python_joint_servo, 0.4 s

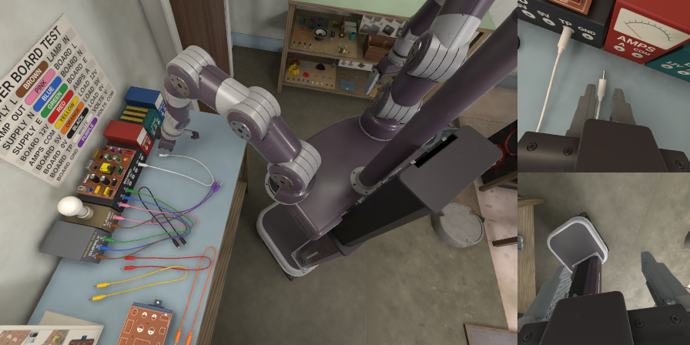R joints 52 -5 15 141 0 28 -31, 190 -353 225, 0 0 -100, -35 -94 0, 94. L joints 22 50 18 91 74 -16 -45, 506 436 61, 29 40 -87, 82 -58 0, 23. Torso joints 760. Base. Camera -104 428 872, 35 -27 -90, -56 -82 4
right.servo_j([0.906, -0.084, 0.268, 2.464, -0.005, 0.492, -0.546])
right.gripper.move(0.094)
left.servo_j([0.389, 0.867, 0.307, 1.594, 1.297, -0.278, -0.783])
left.gripper.move(0.023)
torso.move(0.760)
base.move(0.000, 0.000, 0.000)

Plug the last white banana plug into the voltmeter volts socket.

right.servo_j([0.907, -0.083, 0.268, 2.464, -0.005, 0.491, -0.548])
left.servo_j([0.393, 0.966, 0.319, 1.498, 1.277, -0.288, -0.745])
